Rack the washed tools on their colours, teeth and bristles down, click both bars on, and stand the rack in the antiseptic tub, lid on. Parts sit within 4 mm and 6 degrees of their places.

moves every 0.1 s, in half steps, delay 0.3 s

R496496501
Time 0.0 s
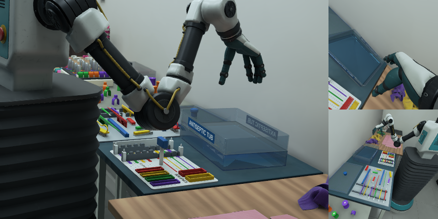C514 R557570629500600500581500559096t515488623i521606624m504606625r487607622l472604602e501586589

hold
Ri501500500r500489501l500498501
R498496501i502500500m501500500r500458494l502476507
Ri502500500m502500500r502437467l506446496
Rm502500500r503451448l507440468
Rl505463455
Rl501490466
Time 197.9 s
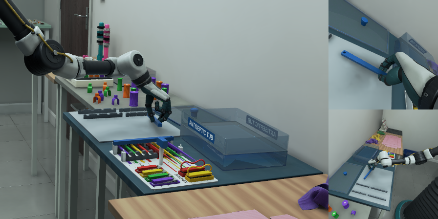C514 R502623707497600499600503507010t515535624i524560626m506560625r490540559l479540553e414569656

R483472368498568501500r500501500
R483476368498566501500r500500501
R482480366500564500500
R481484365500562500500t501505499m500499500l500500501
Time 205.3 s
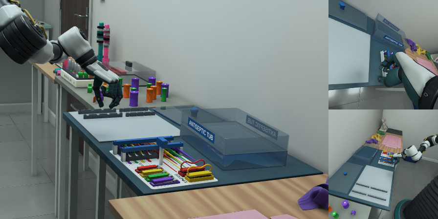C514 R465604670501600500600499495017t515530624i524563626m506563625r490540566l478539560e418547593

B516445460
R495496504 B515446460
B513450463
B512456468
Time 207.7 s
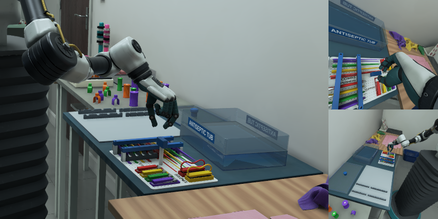C514 R503605630500600500600500492017t515530624i524563626m506563625r490540566l478539560e431560567

R468538574500456500500
R475536557500464500500
R482530538500474500500
R490524522500486500500
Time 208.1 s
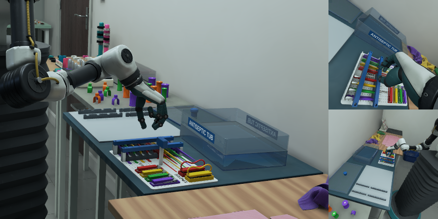C514 R495613648500600500596500529017t515530624i524563626m506563625r490540566l478539560e416576585

R495514509500494500500
R498506504
hold
hold
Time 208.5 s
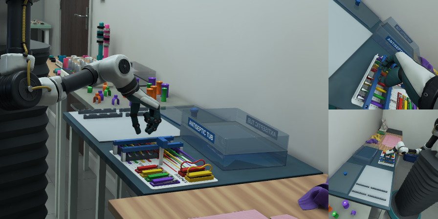C514 R493618654500600500590500544017t515530624i524563626m506563625r490540566l478539560e412578590

hold
hold
hold
R500496500
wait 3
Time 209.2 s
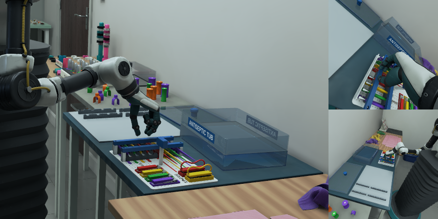C514 R492619655500600500590500544017t515530624i524563626m506563625r490540566l478539560e412578590

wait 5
R502502499
R503504497
R504506499
R503504500
R501504502
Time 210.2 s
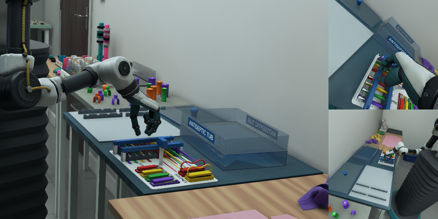C514 R493620654500600500590500544017t515530624i524563626m506563625r490540566l478539560e412578589

R498506501
R498510501
R498510501
R497512500
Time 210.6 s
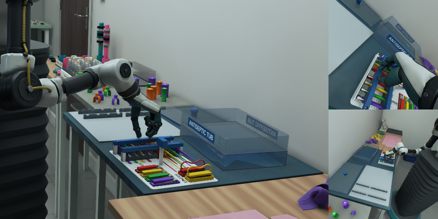C514 R493621654500600500590500544017t515530624i524563626m506563625r490540566l478539560e412578589

R497516500
Ri500501499
R497516500
hold
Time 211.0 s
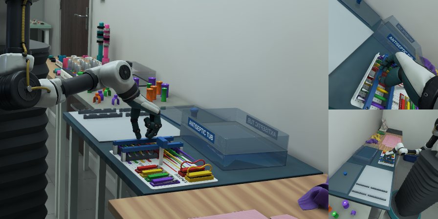C514 R493622654501600500590499544017t515530624i524563626m506563625r490540566l478539560e412578589

hold
R500510500i500500501
R501502502t501499501
R501498502
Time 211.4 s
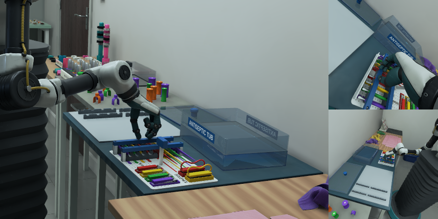C514 R493622654500600500590500544017t514531624i524564625m506563625r490540566l478539560e412578589

R501492502
R502488496t501499500
R505484491
R512486474t500500499
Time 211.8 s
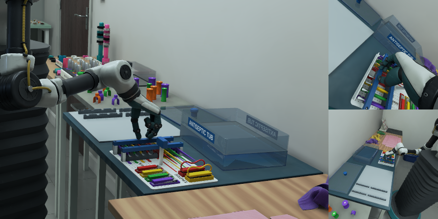C514 R493622654500600500590501544018t515530625i524563626m506563625r490540566l478539560e413578589

R521488459500502500500t499501500
R524494451
R526498453500502500500
R520502462
